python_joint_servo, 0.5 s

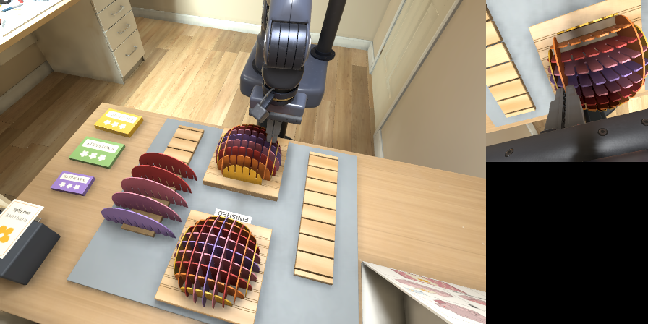R joints -8 27 99 0 53 7, 449 55 985, 0 0 -100, 1 -100 0, 1. Torso joints 542. Base. Camera 879 85 1441, -59 -14 -80, -25 97 2
arm.servo_j([-0.137, 0.479, 1.734, 0.006, 0.926, 0.127])
arm.gripper.move(0.001)
torso.move(0.542)
base.move(0.000, 0.000, 0.000)

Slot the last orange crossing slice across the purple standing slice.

arm.servo_j([-0.136, 0.490, 1.738, 0.006, 0.910, 0.126])
arm.gripper.move(0.000)
